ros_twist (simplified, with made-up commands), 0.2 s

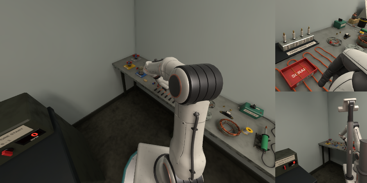R 673 14 902, 41 -5 -91, -19 -98 -4, 22, tips 21 36 177, 22 97 178, 9 62 106, -14 57 94, -30 56 85. Base. Camera 20 168 1484, 67 10 -73, 14 -99 0

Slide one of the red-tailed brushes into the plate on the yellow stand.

twist: {linear: {x: 0.110, y: 0.111, z: 0.039}, angular: {x: 0.09, y: 0.02, z: -0.06}}
gripper: {position: 0.022}
thumb: {thumb_x: 0.000, thumb_y: 0.000, thumb_z: 0.000}
index: {index_x: 0.000, index_y: 0.000, index_z: 0.000}
middle: {middle_x: 0.000, middle_y: 0.000, middle_z: 0.000}
ring: {ring_x: 0.000, ring_y: 0.000, ring_z: 0.000}
little: {little_x: 0.000, little_y: 0.000, little_z: 0.000}
cmd_vel: {linear: {x: 0.000, y: 0.000}, angular: {z: 0.00}}
